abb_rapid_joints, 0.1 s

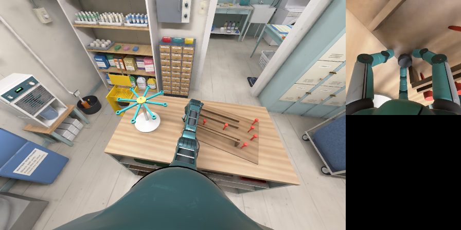R joints 11 38 62 9 -61 167, 641 -93 818, -1 0 -100, -100 -2 1, 48, tips 0 -33 152, 28 16 153, -28 16 153. Torso joints 655. Base. Head 3 52. Camera 105 4 1543, 62 4 -79, 6 -100 0
MoveAbsJ [10.8,37.8,61.6,8.7,-60.6,166.7], vmax, fine, tool0;
g_MoveTo 48.5;
Set_thumb [0.0,-32.9,152.2];
Set_index [28.1,16.2,152.6];
Set_middle [-27.9,16.1,152.6];
Set_torso [655.2];
Set_base [0.0,0.0,0.0];
Set_head [3.4,51.8];

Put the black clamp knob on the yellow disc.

MoveAbsJ [10.7,37.7,61.5,8.6,-60.3,166.8], vmax, fine, tool0;
g_MoveTo 48.8;
Set_thumb [0.0,-32.8,153.1];
Set_index [28.3,16.5,152.7];
Set_middle [-28.1,16.4,152.7];
Set_head [3.3,51.8];
